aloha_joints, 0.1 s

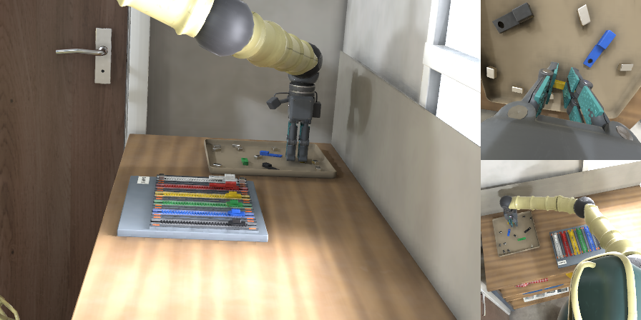R joints 63 30 103 64 69 78 70, 899 -227 28, 0 0 -100, 60 80 0, 21. Torso joints 831. Base. Camera -390 -1676 509, 59 77 -26, 80 -59 6
[1.092, 0.529, 1.790, 1.114, 1.211, 1.361, 1.223, 0.19, 0.831, 0.000, 0.000, 0.000]

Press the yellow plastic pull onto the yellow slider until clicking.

[1.092, 0.529, 1.790, 1.115, 1.211, 1.361, 1.224, 0.00, 0.831, 0.000, 0.000, 0.000]
